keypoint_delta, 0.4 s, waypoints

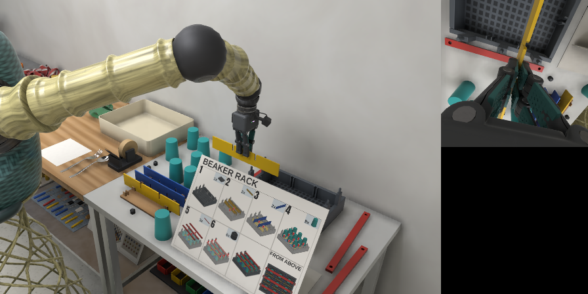R 96 730 1247, 0 100 0, -64 0 -77, 3. Camera 926, 1 50 87, 100 -2 0

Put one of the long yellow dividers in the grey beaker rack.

R657503463500500497505500504
